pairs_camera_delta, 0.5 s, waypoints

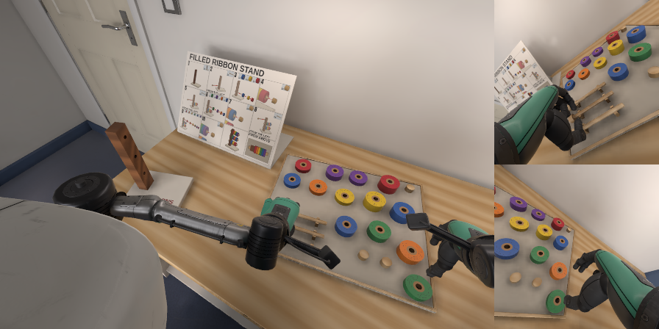R 379 184 481, 5 68 73, 62 -59 52, 57, tips 15 11 124, 23 82 126, 6 83 125, -10 40 66, -21 39 60. L 95 155 583, 9 57 81, -36 78 -51, 10, tips 18 -29 106, 18 -65 107, 6 -44 74, -10 -40 66, -21 -39 60. Base. Camera 601, -4 -69 -72

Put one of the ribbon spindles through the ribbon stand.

R: position x=+0 y=+0 z=+0 grip=-1 thumb thumb_x=+0 thumb_y=+0 thumb_z=+0 index index_x=+0 index_y=+0 index_z=+0 middle middle_x=+0 middle_y=+0 middle_z=+0 ring ring_x=+0 ring_y=+0 ring_z=+1 little little_x=+0 little_y=+0 little_z=+0 | L: position x=+8 y=+40 z=+33 rotation rx=+0.1 ry=+0.5 rz=+0.5 grip=+1 thumb thumb_x=+1 thumb_y=+0 thumb_z=+0 index index_x=+0 index_y=+0 index_z=+0 middle middle_x=+0 middle_y=+0 middle_z=+0 ring ring_x=+0 ring_y=+0 ring_z=+0 little little_x=+0 little_y=+0 little_z=+1 | base forward=+0 left=+0 turn_left=+0.0
